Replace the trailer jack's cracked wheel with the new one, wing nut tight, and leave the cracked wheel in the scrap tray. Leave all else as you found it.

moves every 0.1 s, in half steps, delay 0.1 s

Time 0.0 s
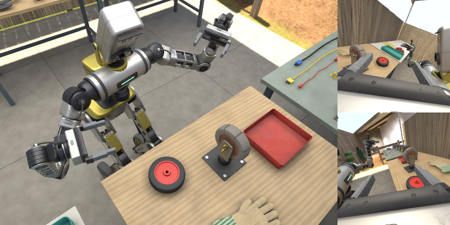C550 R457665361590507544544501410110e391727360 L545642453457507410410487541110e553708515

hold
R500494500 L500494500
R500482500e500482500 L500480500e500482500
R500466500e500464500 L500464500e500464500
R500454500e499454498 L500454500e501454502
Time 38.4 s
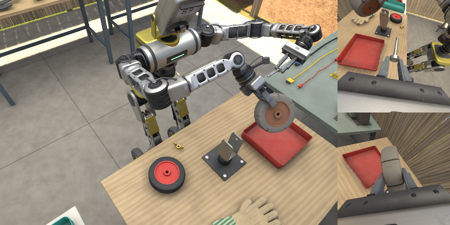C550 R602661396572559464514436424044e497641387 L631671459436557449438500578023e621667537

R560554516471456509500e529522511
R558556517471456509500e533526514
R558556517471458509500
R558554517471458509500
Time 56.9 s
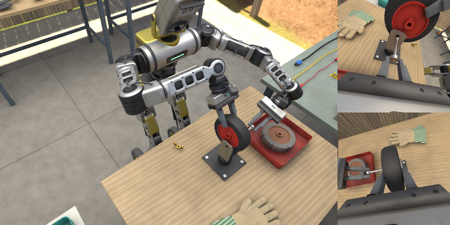C550 R563672381537580454422500438044e477640380 L592694392431557455438487578023e619676488

hold
R498498501
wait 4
R499498498
R500500496
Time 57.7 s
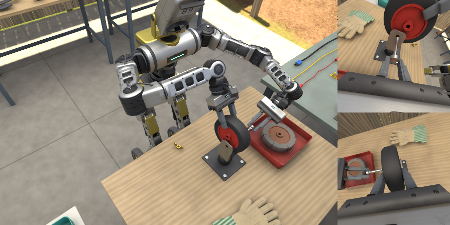C550 R563673381537580454422500438044e477641379 L592694392431557455438487578023e619676488

R500502496
R502502499
R502504499
R502508499
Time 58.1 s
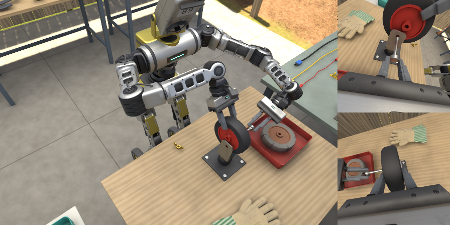C550 R563673380537580453421500438044e477641379 L592694392431557455438487578023e619676488

R501508497
R502508499
R502506499
R502506499
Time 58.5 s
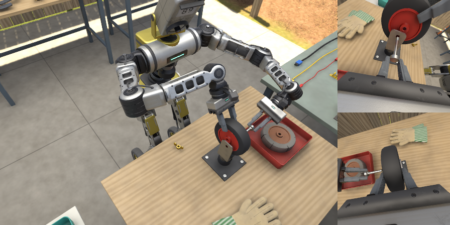C550 R564676379537580453421500438044e477642379 L592694392431557455438487578023e619676488

R501508497
R501508497
R501506497
R501506497
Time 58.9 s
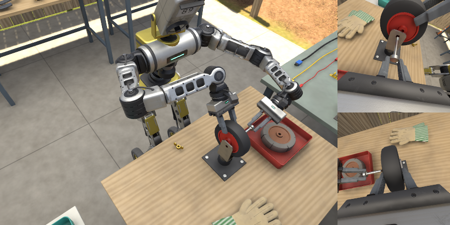C550 R564678379537580453422500438044e477644378 L592694392431557455438487578023e619676488

R501508497
R501508497
R502508499
R504506498
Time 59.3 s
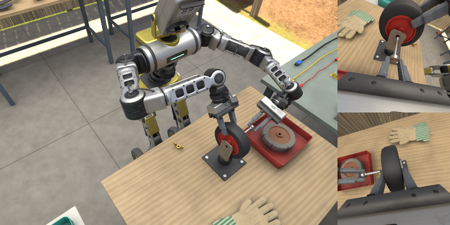C550 R565681378537580454422500438044e478645378 L592694392431557455438487578023e619676488

R503506497
R501504497
hold
hold
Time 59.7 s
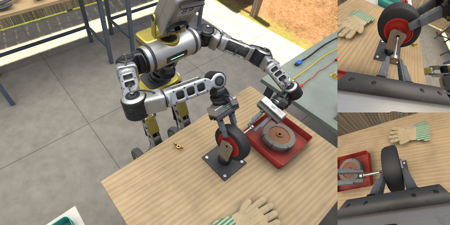C550 R565682377537580454422500438044e478646378 L592694392431557455438487578023e619676488

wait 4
R499498503 L497500499499500503500
L495500498
L494498496
L493498494
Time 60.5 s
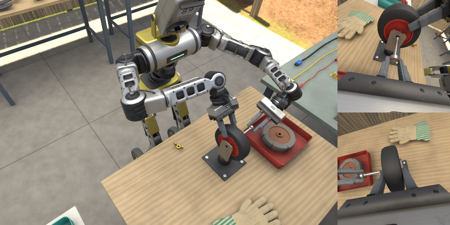C550 R565682378537580453421500438044e478646378 L591694392431556454438487578023e618676487

L493500494
L491500495
L491498495
L490498493
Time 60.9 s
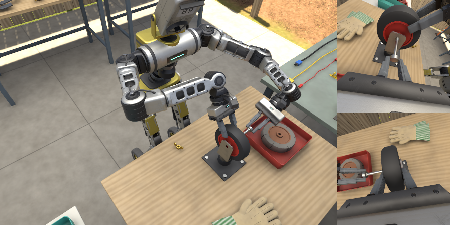C550 R565682378537580453422500438044e478646378 L589694391431556454438487578023e618676486

L490500493
L492500493
L490498493
L490498493
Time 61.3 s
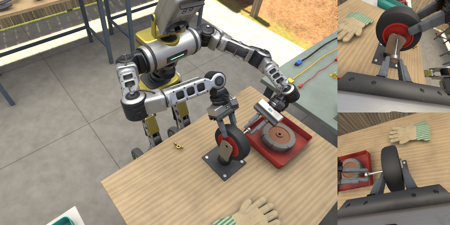C550 R565682378537580453422500438044e478646378 L588694389431556454438487578023e617676485

L491500495
L493500494
L491498495
L490498493
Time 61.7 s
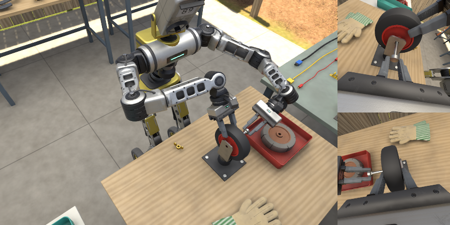C550 R565682378537580453421500438044e478646378 L586694388431556454438487578023e617676484

L490498493
L492500493
L492500493
L490498493
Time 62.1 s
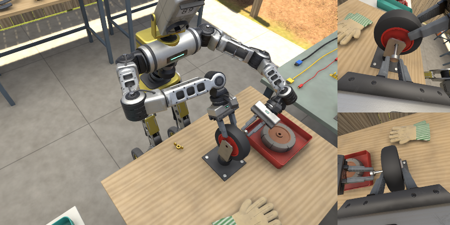C550 R565682378537580453422500438044e478646378 L584694386431556455438487578023e616676482

L491498495
L491498495
L490500493
L490500493
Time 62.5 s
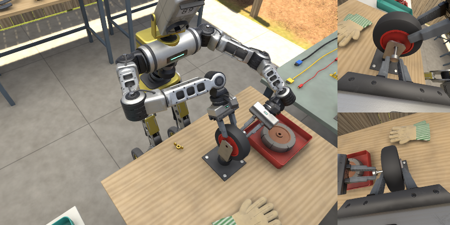C550 R565682378537580454422500438044e478646378 L582694385431556454438487578023e615676481

L490500493
L493498494
L493498494
L490498493
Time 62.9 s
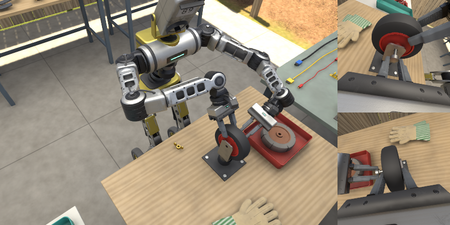C550 R565682378537580453421500438044e478646378 L580694383431556454438487578023e615676479

L490500493
L490500493
L490498493
L492498493e498492496
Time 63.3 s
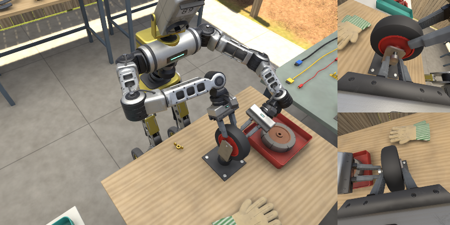C550 R565682378537580453421500438044e478646378 L578694381431556454438487578023e614676477

L493500494
L493498494
L490500493
L493500494
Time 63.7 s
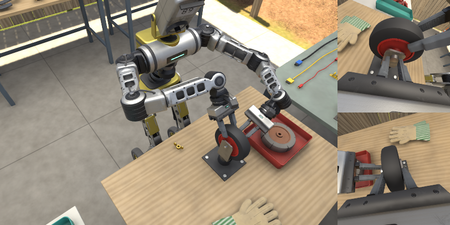C550 R565682378537580453421500438044e478646378 L576694380431556454438487578023e613675477

hold
hold
R500500500501500502514
hold
hold
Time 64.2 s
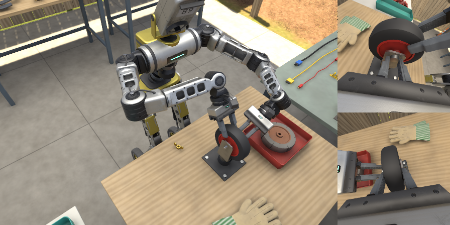C550 R565683377536581454421500438045e478646378 L576694380431556454438487578023e613675476

L497498499
R494490505
R485472516e491478504
R470460527501496502500 L497498497
